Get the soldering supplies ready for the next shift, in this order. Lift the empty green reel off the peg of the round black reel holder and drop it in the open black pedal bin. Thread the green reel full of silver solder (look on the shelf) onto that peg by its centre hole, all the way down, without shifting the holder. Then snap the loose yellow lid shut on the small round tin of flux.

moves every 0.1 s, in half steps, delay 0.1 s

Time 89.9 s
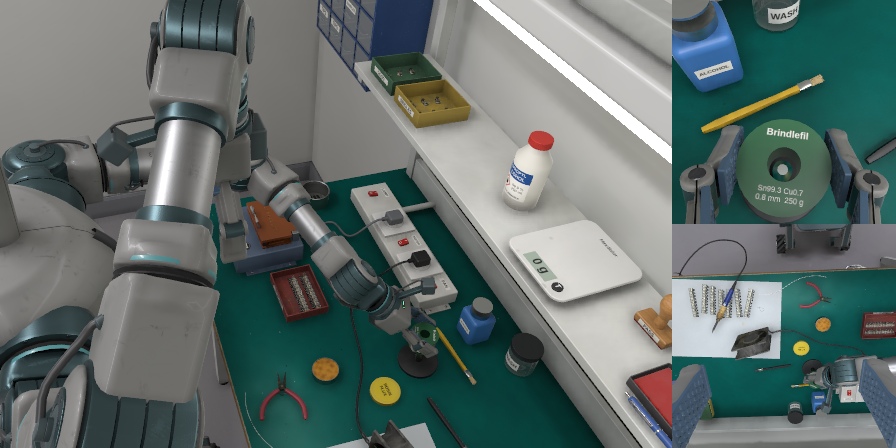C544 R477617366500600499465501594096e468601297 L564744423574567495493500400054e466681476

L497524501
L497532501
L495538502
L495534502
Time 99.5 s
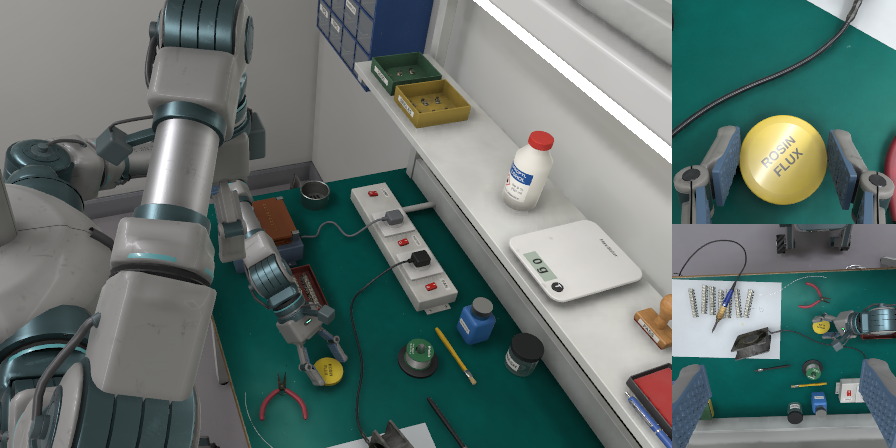C544 R477617366500600499465501594096e469601297 L515756412555571455437500423059e443696502

L503478495e511482497
L506482492
L505490494
hold
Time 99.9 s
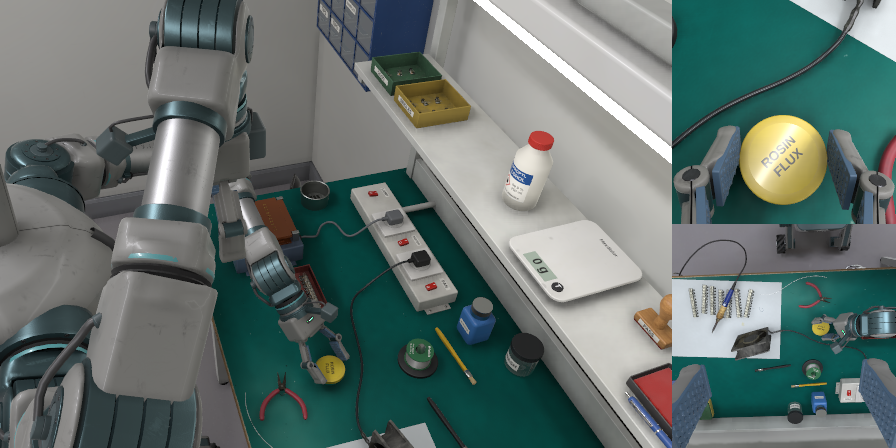C544 R476617366500600499465501594096e468601297 L516753411554571455437500423059e445693501

hold
hold
L493504505
L487512509
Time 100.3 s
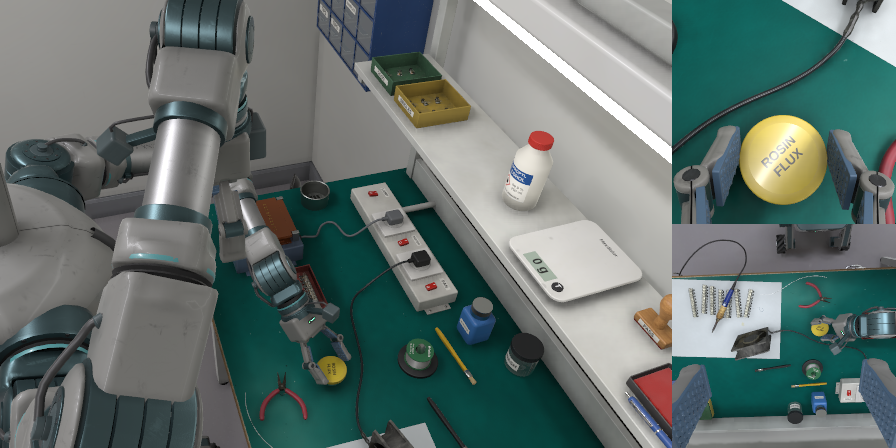C544 R476617366500600499465501594096e468601297 L516754411554571455437500423059e445694501

L487514509
L492510507500500500511
L496506503
hold
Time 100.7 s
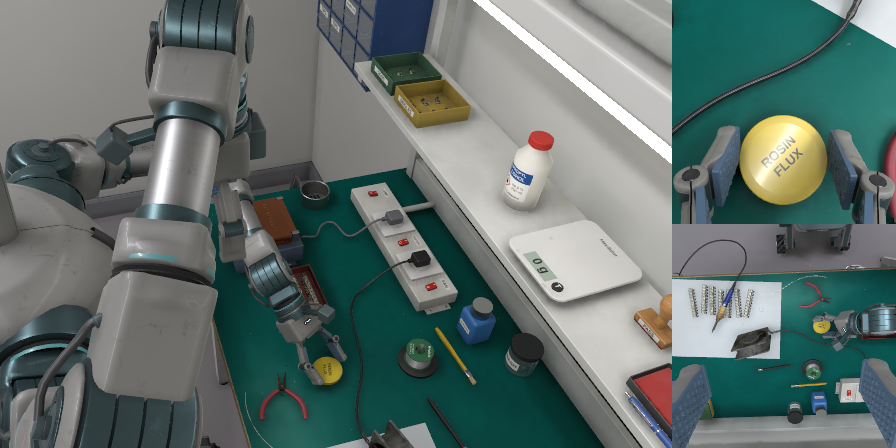C544 R476617366500600499465501594096e468601297 L515756413554571455437500423063e443696502

hold
L496492503
L492472507
L486448511
